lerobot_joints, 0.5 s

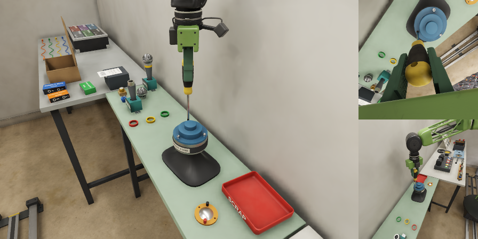R joints 5 45 63 0 72 -116, 1030 -83 279, 1 0 -100, -94 -35 -1, 32. Torso joints 578. Base. Camera 504 -286 530, 75 33 -57, 39 -92 -2
{"j1.pos": 5.0, "j2.pos": 44.9, "j3.pos": 62.6, "j4.pos": 0.2, "j5.pos": 72.2, "j6.pos": -115.7, "grip.pos": 31, "t1.pos": 578.3, "forward.pos": 0.0, "left.pos": 0.0, "turn_left.pos": 0.0}

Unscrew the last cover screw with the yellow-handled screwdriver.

{"j1.pos": 4.9, "j2.pos": 44.7, "j3.pos": 62.2, "j4.pos": 0.1, "j5.pos": 72.8, "j6.pos": -94.7, "grip.pos": 0, "t1.pos": 578.2, "forward.pos": 0.0, "left.pos": 0.0, "turn_left.pos": 0.0}
